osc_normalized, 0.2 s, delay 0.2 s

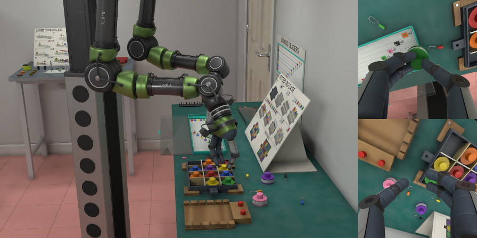R 412 -256 122, 0 0 -100, -74 68 0, 28, tips 0 -23 145, 12 22 146, -12 22 146. L 315 90 107, 0 2 -100, -16 -99 -2, 9, tips 0 14 145, 12 -11 147, -12 -13 146. Base. Camera 611 -1600 721, -23 92 -32, 97 24 -3

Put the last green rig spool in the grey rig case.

[0.000, 0.000, 0.000, 0.000, 0.000, 0.000, 0.55, 0.000, 0.000, 0.000, 0.000, 0.000, 0.000, 0.000, 0.000, 0.000, -0.078, -0.308, -0.040, -0.004, -0.001, -0.046, 1.00, 0.000, 0.005, 0.010, 0.000, 0.000, 0.000, 0.000, 0.006, -0.007, 0.000, 0.000, 0.000]
